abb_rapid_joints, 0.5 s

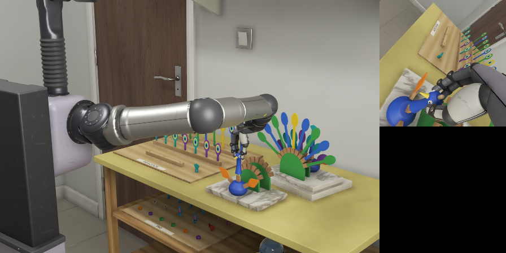R joints 134 73 38 83 -41 -70 -70, 470 -337 149, -4 3 -100, 42 91 1, 16, tips 13 23 105, 20 52 106, 5 52 105, -9 36 47. Torso joints 730. Base. Camera -810 -1106 660, 77 58 -27, 60 -80 -1
MoveAbsJ [134.0,73.3,38.4,82.6,-41.0,-69.6,-69.9], vmax, fine, tool0;
g_MoveTo 16.0;
Set_thumb [12.6,23.2,104.6];
Set_index [20.2,52.1,105.8];
Set_middle [4.7,51.5,104.7];
Set_ring [-8.5,36.0,47.0];
Set_torso [730.0];
Set_base [0.0,0.0,0.0];

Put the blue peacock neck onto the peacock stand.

MoveAbsJ [133.4,73.3,38.2,82.8,-40.9,-68.9,-70.4], vmax, fine, tool0;
g_MoveTo 1.0;
Set_thumb [15.3,41.5,98.7];
Set_index [17.9,39.4,101.0];
Set_middle [4.7,47.5,103.7];
Set_ring [-8.5,35.3,47.2];
Set_base [0.0,0.1,0.0];
